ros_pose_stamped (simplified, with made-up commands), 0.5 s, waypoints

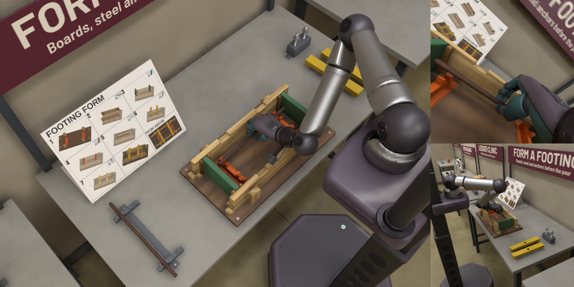R 454 75 903, 41 0 -91, 91 0 41, 7, tips 15 35 124, 23 57 125, 6 57 126, -10 43 56, -22 42 51. Base. Camera -46 713 2154, 38 -35 -85, -69 -72 -1
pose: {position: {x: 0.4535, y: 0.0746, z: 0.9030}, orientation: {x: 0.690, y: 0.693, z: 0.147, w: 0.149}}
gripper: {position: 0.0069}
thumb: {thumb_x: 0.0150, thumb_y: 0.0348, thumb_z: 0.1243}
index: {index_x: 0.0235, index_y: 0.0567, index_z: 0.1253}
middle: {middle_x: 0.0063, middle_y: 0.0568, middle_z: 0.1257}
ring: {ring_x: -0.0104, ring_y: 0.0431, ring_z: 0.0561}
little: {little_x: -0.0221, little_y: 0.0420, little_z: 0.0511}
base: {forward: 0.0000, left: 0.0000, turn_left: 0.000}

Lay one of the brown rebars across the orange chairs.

pose: {position: {x: 0.4544, y: 0.0744, z: 0.8970}, orientation: {x: 0.695, y: 0.688, z: 0.141, w: 0.154}}
gripper: {position: 0.0000}
thumb: {thumb_x: 0.0180, thumb_y: 0.0569, thumb_z: 0.1163}
index: {index_x: 0.0215, index_y: 0.0477, index_z: 0.1213}
middle: {middle_x: 0.0053, middle_y: 0.0468, middle_z: 0.1207}
ring: {ring_x: -0.0105, ring_y: 0.0434, ring_z: 0.0559}
little: {little_x: -0.0217, little_y: 0.0419, little_z: 0.0510}
